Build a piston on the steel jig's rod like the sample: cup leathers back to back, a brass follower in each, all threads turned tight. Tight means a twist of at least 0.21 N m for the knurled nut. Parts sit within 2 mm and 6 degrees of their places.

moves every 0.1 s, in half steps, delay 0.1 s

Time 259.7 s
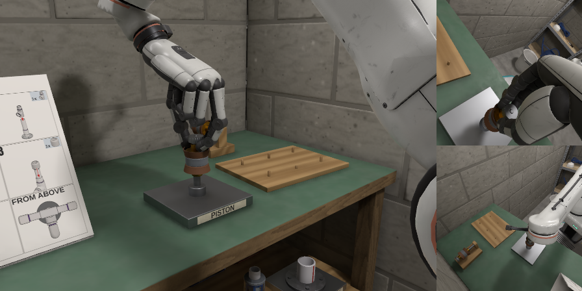C516 R490548431500600500591500459016t520545676i534580677m508583679r485561579l469560572e519464359

R502498499500500500500
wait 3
Rt511528491i497489496
Rt505514496i498495498m500493497
Rt500499500i501500500m500499500r501500500l499500500
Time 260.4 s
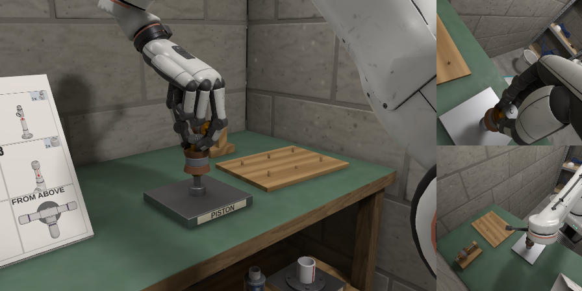C516 R490548432499600499591500459016t521545676i534580677m508583679r485561579l469560572e519464359

Ri500501500m500501500
Rt500498500i500502500m500502500
Rt500498500i500504500m500503500
Rt500496500i500505500m500504500r499500500l501500500
Rt501490500i501514501m500512500r499497504l502498505
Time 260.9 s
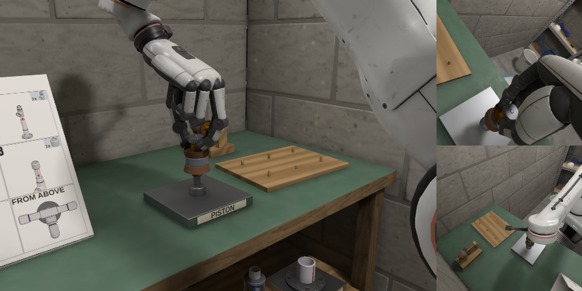C516 R490548432499600499591500459018t520543676i534581677m508585678r486561579l467560572e519464359

Rt501486500i501517501m501517500r500497509l501499505
Rt501488500i501522501m501518500r500499507l501498505
Rt500498500i500523502m501515501r500499504l502497505
Rt500504500i499511501r500500503l501497505
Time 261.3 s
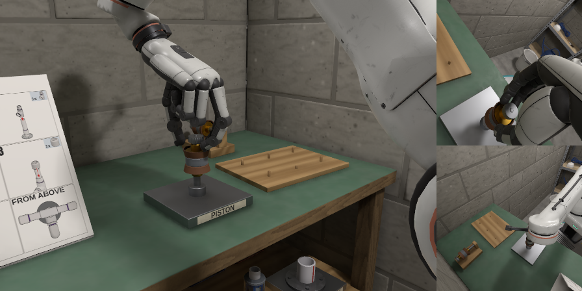C516 R490547431500600500591500459050t521530676i535600677m509602677r486558587l469557578e519464359

Ri499497501m500496501r500500503l501499506
Ri500492500m500493500r500500503l500500503
Rm500493500r500500503l500500502
Ri500497500
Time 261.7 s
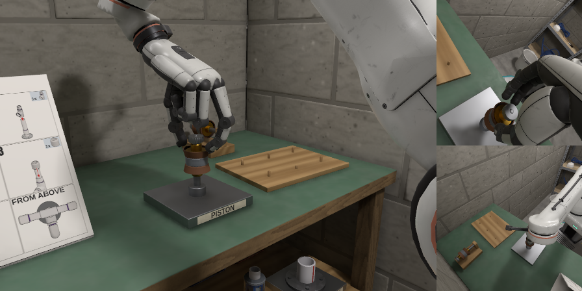C516 R490548432500600499591500459045t521534676i534600678m509600678r486558591l470555584e519464359

Rr500499502
hold
Ri500499500
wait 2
R502476496501494502500t500496500i500504500m500504500
